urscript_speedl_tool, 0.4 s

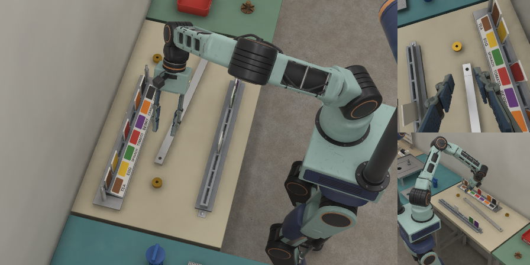R -49 1604 997, -13 86 -49, -97 -1 25, 41. Base. Camera 2585, 2 85 52, 100 -3 0

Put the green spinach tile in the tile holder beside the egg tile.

speedl(in_tool([-0.163, -0.138, -0.085, 0.00, 0.00, 0.00]), a=5)
rq_move(179)
set_base([0.000, 0.000, 0.000])
